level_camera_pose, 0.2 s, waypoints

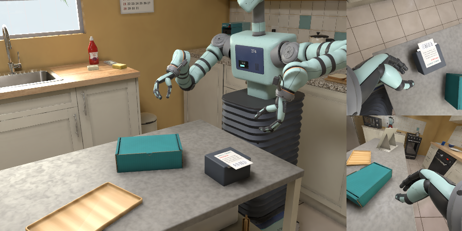R -52 411 1376, 8 83 -55, -99 0 -14, 18, tips 13 24 104, 18 54 105, 3 55 105. L 296 433 1088, -80 53 28, -35 -79 51, 30, tips 13 -18 104, 18 -61 105, 4 -61 106. Base. Camera 605, -1 34 94, 100 3 0
R487603594508583445401500486018t500500500i500500500m500500500 L574608522420553528465421551030t500500500i500500500m500500500 B500500500

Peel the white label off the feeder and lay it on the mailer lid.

R487604592508584446401500486017 L574610520420553528465421551030 B527533494
